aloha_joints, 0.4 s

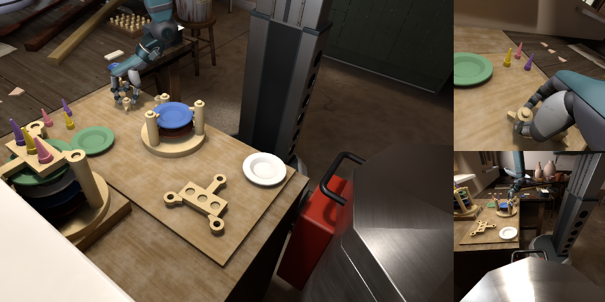R joints 31 85 103 -50 32, 475 -216 763, 29 19 -94, 56 -83 0, 12, tips 15 28 124, 16 65 126, 7 44 70. Torso joints 835. Camera 912 448 1294, -60 -40 -70, -60 80 5
[0.545, 1.488, 1.798, -0.869, 0.553, 0.12, 0.015, 0.028, 0.124, 0.016, 0.065, 0.126, 0.007, 0.044, 0.070, 0.835]

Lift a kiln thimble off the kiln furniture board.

[0.531, 1.423, 1.826, -0.789, 0.349, 0.00, 0.016, 0.031, 0.124, 0.016, 0.061, 0.125, 0.007, 0.044, 0.070, 0.835]
